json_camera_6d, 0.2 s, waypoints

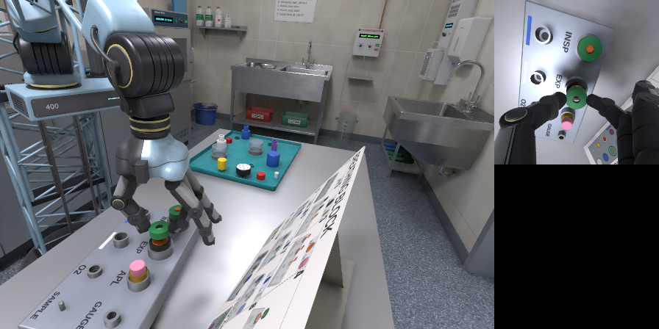R -163 108 511, -7 90 43, 100 5 5, 31, tips 0 -29 175, 30 102 174, 0 26 177, -30 95 176. Base. Camera 439, 6 -90 -43
{"arm": {"position": [-0.163, 0.108, 0.511], "rotation": [-0.020, -0.436, 0.900, 0.997, 0.053, 0.048], "gripper": 0.031, "thumb": [0.000, -0.029, 0.175], "index": [0.030, 0.102, 0.174], "middle": [0.000, 0.026, 0.177], "ring": [-0.030, 0.095, 0.176]}, "base": [0.000, 0.000, 0.000]}

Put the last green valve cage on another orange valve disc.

{"arm": {"position": [-0.163, 0.115, 0.514], "rotation": [-0.020, -0.435, 0.900, 0.997, 0.053, 0.048], "gripper": 0.017, "thumb": [0.000, -0.019, 0.172], "index": [0.030, 0.109, 0.170], "middle": [0.000, 0.011, 0.173], "ring": [-0.030, 0.095, 0.176]}, "base": [0.000, 0.000, 0.000]}
